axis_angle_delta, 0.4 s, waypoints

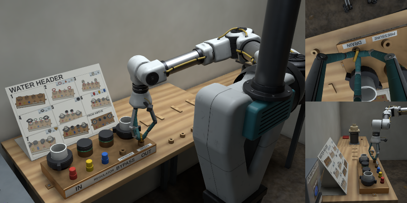R 522 -130 85, 0 0 -100, 70 71 0, 6, tips 0 -9 199, 9 6 198, -3 8 199. Base. Camera -285 510 787, 67 -58 -47, -65 -76 1

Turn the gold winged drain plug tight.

position: -0.2 0.0 0.1; rotation: 0.00 0.00 -1.00 60.0; gripper: 0.0; thumb: 0.0 1.2 -0.5; index: -0.5 -0.6 -0.2; middle: 0.4 -1.8 -0.5
base: 0.0 0.0 0.0
